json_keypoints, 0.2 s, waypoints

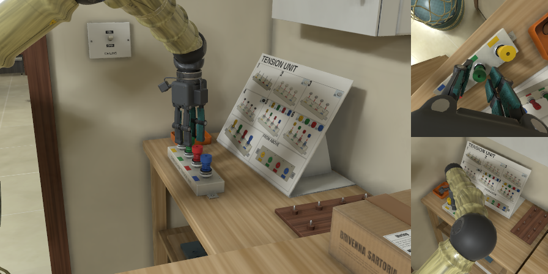R 605 266 52, 0 0 -100, 59 81 0, 39. Camera 701 -866 443, -5 94 -33, 100 5 0
{"arm": {"points": [604.3, 266.3, 171.8, 587.5, 242.5, 51.7, 622.0, 289.9, 51.8]}}

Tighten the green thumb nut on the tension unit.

{"arm": {"points": [604.1, 266.2, 200.0, 575.5, 226.4, 79.9, 633.6, 306.1, 80.1]}}
